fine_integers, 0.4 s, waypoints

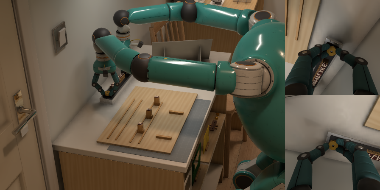R 651 -145 46, -1 -1 -100, -33 94 -1, 16, tips 0 -17 144, 12 17 146, -12 15 145. L 651 65 46, 0 -1 -100, 92 40 0, 15, tips 0 16 144, 12 -15 145, -12 -17 146. Base. Camera -64 1550 943, 31 -82 -49, -94 -33 -4
65086,-14507,4576,5229,-30902,210,1592,0,-1693,14434,1151,1683,14618,-1152,1534,14538,65066,6510,4572,17261,26213,-84,1531,0,1635,14405,1151,-1487,14528,-1152,-1727,14592,0,0,0

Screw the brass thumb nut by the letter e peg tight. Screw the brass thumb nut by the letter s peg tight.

64936,-14513,4594,-9523,-29878,187,92,0,-91,13733,1151,319,14112,-1151,475,14146,65141,6148,4586,27342,15393,-11,32,0,55,13721,1152,-446,14134,-1151,-296,14111,-2,-2,-7
